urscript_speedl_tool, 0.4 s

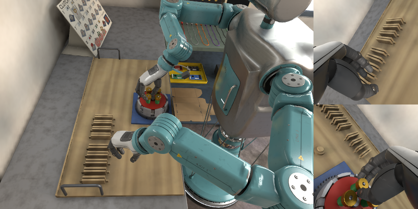R 15 592 617, 0 100 0, -96 0 -28, 15, tips 9 31 123, 24 59 125, 6 63 125. L -45 577 336, 0 100 -1, 91 0 -41, 25, tips 15 -27 124, 24 -67 125, 6 -67 125. Base. Camera 1552, 6 72 69, 100 -8 0

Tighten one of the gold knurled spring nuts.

speedl(in_tool([0.000, -0.002, 0.000, -0.01, 0.00, -0.19]), a=5) # right
rq_move(201) # right
set_thumb([-0.023, -0.046, 0.010]) # right
set_index([0.005, 0.023, 0.004]) # right
set_middle([0.001, 0.032, 0.010]) # right
speedl(in_tool([0.000, 0.000, 0.000, 0.00, 0.00, 0.00]), a=5) # left
rq_move(187) # left
set_thumb([0.000, 0.000, 0.000]) # left
set_index([0.000, 0.000, 0.000]) # left
set_middle([0.000, 0.000, 0.000]) # left
set_base([0.000, 0.000, 0.000])
